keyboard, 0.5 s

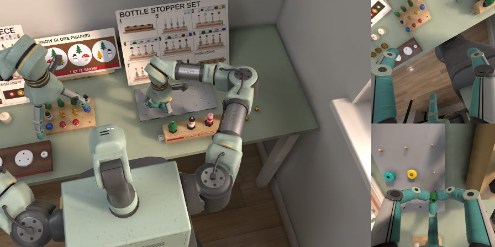R -56 1274 755, 0 100 0, -37 0 -93, 14, tips 0 -15 132, 13 8 132, -12 7 132. L -333 940 540, 0 100 0, 98 0 22, 142, tips 0 82 147, 71 -41 147, -71 -41 147. Base. Camera 1315, 3 88 47, 100 -3 0

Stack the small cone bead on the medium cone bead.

R> d31 r65 s70 x14 thumb 0 1 -1 index -1 -2 -1 middle 0 -1 -1
